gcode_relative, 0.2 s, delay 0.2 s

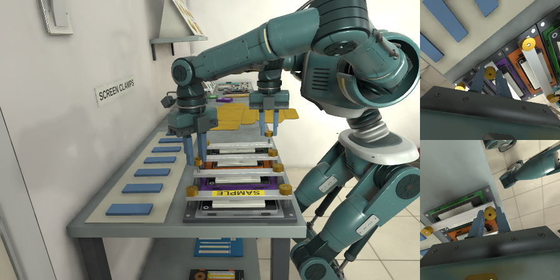R 297 108 75, 0 -1 -100, -96 27 0, 25. L 515 273 75, 0 0 -100, -83 -56 0, 24. Base. Camera 487 897 343, -1 -94 -34, -100 4 -7

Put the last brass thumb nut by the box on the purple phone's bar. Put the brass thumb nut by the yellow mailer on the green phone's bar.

T1 G91 G1 X0.5 Y0.2 Z-4.3 A0.0 B0.0 C0.0 S13.4
T2 G91 G1 X-0.8 Y0.5 Z-3.1 A0.0 B0.0 C0.0 S13.5
